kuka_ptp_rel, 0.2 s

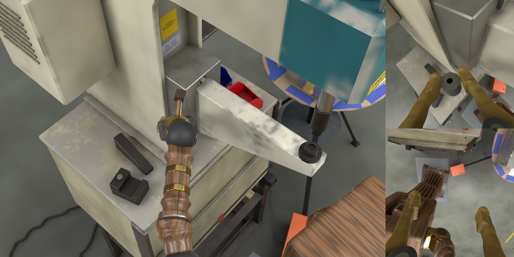R joints 166 22 41 76 -27 -105 31, 380 -205 376, -1 0 -100, 0 -100 0, 100. L joints 152 39 53 92 121 52 19, 549 179 333, 65 -32 -69, -44 -90 0, 31. Torso joints 409. Camera -105 572 1355, 48 -33 -81, -61 -79 -3

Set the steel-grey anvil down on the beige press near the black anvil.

L: PTP_REL {A1 3.59, A2 1.00, A3 1.93, A4 5.54, A5 -0.50, A6 -3.03, A7 3.51}
L: GRIP(0.0)
